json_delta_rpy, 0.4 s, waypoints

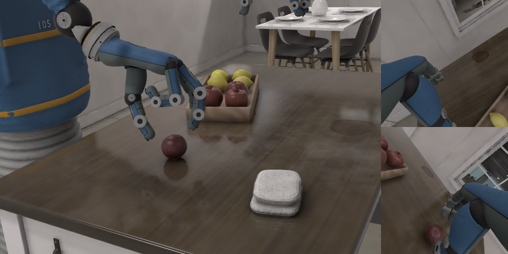R 810 -290 81, 30 -12 -95, 88 43 23, 78, tips 27 23 198, 42 126 200, 11 126 199, -18 64 106. L 813 325 261, 0 0 -100, -100 0 0, 154, tips 27 17 196, 37 -167 198, 7 -168 200, -22 -169 194. Camera 1364 -1111 429, -49 80 -34, 86 50 -6

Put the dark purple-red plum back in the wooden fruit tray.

{"right": {"position": {"x": -1.4, "y": 3.0, "z": -33.7}, "rotation": {"roll": -19.2, "pitch": -10.7, "yaw": 23.4}, "grip": 0.50, "thumb": {"thumb_x": 0.1, "thumb_y": 0.4, "thumb_z": 0.0}, "index": {"index_x": 0.0, "index_y": -0.4, "index_z": -0.1}, "middle": {"middle_x": -0.1, "middle_y": -0.1, "middle_z": -0.1}, "ring": {"ring_x": 0.0, "ring_y": 0.1, "ring_z": -0.2}}, "left": {"position": {"x": -0.1, "y": -0.2, "z": 0.1}, "rotation": {"roll": 0.0, "pitch": -0.1, "yaw": 0.0}}}
